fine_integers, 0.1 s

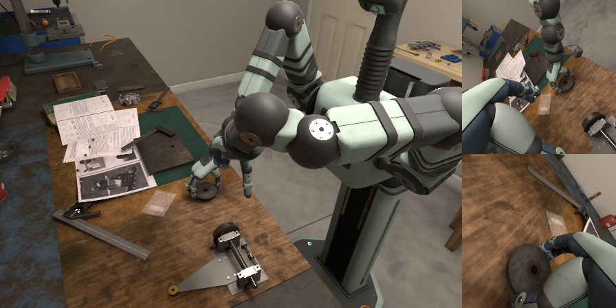R 478 -107 913, 0 0 -100, 100 -2 0, 57, tips 13 6 104, 20 78 105, 4 74 105, -8 34 51. L 504 123 1157, 0 0 -100, 1 100 0, 81, tips 12 10 103, 20 -89 104, 5 -89 105, -9 -34 55. Base. Camera 711 519 1544, -36 -71 -60, -90 45 0
47821,-10652,91304,-22426,-21983,45,5691,1288,636,10450,1998,7796,10535,439,7378,10490,-828,3424,5125,50439,12306,115686,-141,-31413,-2,8060,1230,1018,10303,1996,-8869,10433,525,-8941,10504,-875,-3406,5529,0,0,0

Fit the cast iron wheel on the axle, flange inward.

47827,-10648,91425,-22428,-21985,28,4172,1537,4217,9592,1816,5828,10488,479,5686,10135,-828,3424,4893,50416,12320,115688,-142,-31415,-8,8060,1235,1030,10300,2004,-8889,10427,532,-8962,10501,-873,-3406,5539,0,-6,-2
